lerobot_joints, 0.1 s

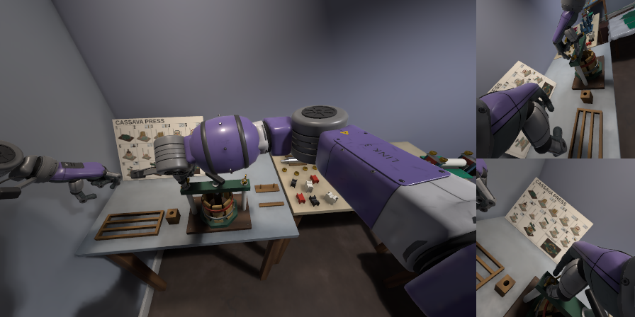R joints 103 15 -97 97 46 -80 91, 524 40 201, 0 0 -100, 100 -5 0, 11, tips 15 29 124, 15 65 125, 6 44 75, -10 40 66. L joints 94 57 -81 76 111 -58 -52, 551 282 203, 0 0 -100, -50 87 0, 21, tips 17 -22 106, 17 -72 108, 6 -44 74, -10 -40 66. Torso joints 485. Base. Camera 138 -25 606, 73 -22 -65, -29 -96 0
{"right_j1.pos": 102.8, "right_j2.pos": 15.5, "right_j3.pos": -97.1, "right_j4.pos": 96.6, "right_j5.pos": 45.7, "right_j6.pos": -80.4, "right_j7.pos": 90.5, "right_grip.pos": 11, "right_thumb_x.pos": 15.2, "right_thumb_y.pos": 28.6, "right_thumb_z.pos": 124.5, "right_index_x.pos": 15.2, "right_index_y.pos": 65.3, "right_index_z.pos": 125.3, "right_middle_x.pos": 6.3, "right_middle_y.pos": 43.6, "right_middle_z.pos": 74.8, "right_ring_x.pos": -9.9, "right_ring_y.pos": 40.2, "right_ring_z.pos": 65.8, "left_j1.pos": 93.6, "left_j2.pos": 57.4, "left_j3.pos": -80.9, "left_j4.pos": 75.5, "left_j5.pos": 111.5, "left_j6.pos": -58.5, "left_j7.pos": -51.8, "left_grip.pos": 22, "left_thumb_x.pos": 17.0, "left_thumb_y.pos": -21.8, "left_thumb_z.pos": 106.0, "left_index_x.pos": 16.7, "left_index_y.pos": -72.1, "left_index_z.pos": 107.5, "left_middle_x.pos": 6.2, "left_middle_y.pos": -43.9, "left_middle_z.pos": 73.9, "left_ring_x.pos": -9.9, "left_ring_y.pos": -40.2, "left_ring_z.pos": 66.0, "t1.pos": 485.3, "forward.pos": 0.0, "left.pos": 0.0, "turn_left.pos": 0.0}

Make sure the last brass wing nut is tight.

{"right_j1.pos": 102.5, "right_j2.pos": 14.7, "right_j3.pos": -96.8, "right_j4.pos": 96.0, "right_j5.pos": 45.6, "right_j6.pos": -82.3, "right_j7.pos": 92.5, "right_grip.pos": 9, "right_thumb_x.pos": 15.2, "right_thumb_y.pos": 30.6, "right_thumb_z.pos": 124.5, "right_index_x.pos": 15.0, "right_index_y.pos": 64.9, "right_index_z.pos": 125.2, "right_middle_x.pos": 5.4, "right_middle_y.pos": 43.7, "right_middle_z.pos": 74.5, "right_ring_x.pos": -9.9, "right_ring_y.pos": 40.2, "right_ring_z.pos": 65.7, "left_j1.pos": 93.6, "left_j2.pos": 57.4, "left_j3.pos": -80.9, "left_j4.pos": 75.5, "left_j5.pos": 111.5, "left_j6.pos": -58.5, "left_j7.pos": -51.9, "left_grip.pos": 22, "left_thumb_x.pos": 16.9, "left_thumb_y.pos": -21.8, "left_thumb_z.pos": 106.0, "left_index_x.pos": 16.6, "left_index_y.pos": -72.2, "left_index_z.pos": 107.5, "left_middle_x.pos": 6.2, "left_middle_y.pos": -43.9, "left_middle_z.pos": 74.0, "left_ring_x.pos": -9.9, "left_ring_y.pos": -40.1, "left_ring_z.pos": 65.5, "t1.pos": 485.3, "forward.pos": 0.1, "left.pos": 0.0, "turn_left.pos": 0.0}
